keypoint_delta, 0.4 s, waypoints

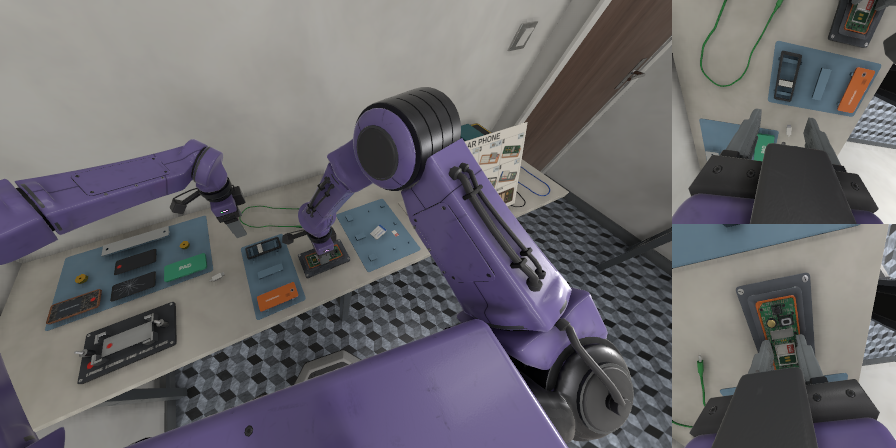R -46 648 341, 0 100 0, 41 0 -91, 35. L -274 508 366, 1 100 0, 41 0 -91, 62. Base. Head -17 54. Camera 1531, 0 81 58, 100 0 0

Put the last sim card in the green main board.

R500488501498500503502500493 L500501501 B500500500
